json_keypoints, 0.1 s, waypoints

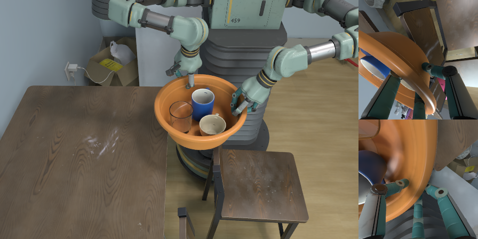R 319 -237 889, -24 -6 -97, -92 -28 25, 14, tips 0 -31 147, 6 4 146, -6 4 146. L 457 -70 861, 0 -48 -88, -4 88 -48, 2, tips 0 16 145, 4 2 144, -5 2 144. Camera 1195 -261 1603, -69 0 -73, 0 100 1
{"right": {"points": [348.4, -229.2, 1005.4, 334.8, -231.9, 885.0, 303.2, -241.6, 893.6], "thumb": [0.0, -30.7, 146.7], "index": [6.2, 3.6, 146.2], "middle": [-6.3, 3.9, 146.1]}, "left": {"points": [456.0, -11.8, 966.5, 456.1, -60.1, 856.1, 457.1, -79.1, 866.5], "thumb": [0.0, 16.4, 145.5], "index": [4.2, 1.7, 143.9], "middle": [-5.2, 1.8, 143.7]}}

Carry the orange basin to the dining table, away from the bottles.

{"right": {"points": [344.4, -290.8, 1004.6, 323.4, -297.2, 886.2, 305.0, -303.0, 891.4], "thumb": [0.0, -23.8, 145.1], "index": [0.8, 0.4, 143.4], "middle": [-0.7, 0.4, 143.3]}, "left": {"points": [457.5, -78.5, 968.1, 458.9, -118.6, 852.2, 461.0, -161.9, 878.2], "thumb": [0.0, -10.1, 128.9], "index": [-26.6, 15.4, 116.0], "middle": [25.8, 14.8, 115.9]}}
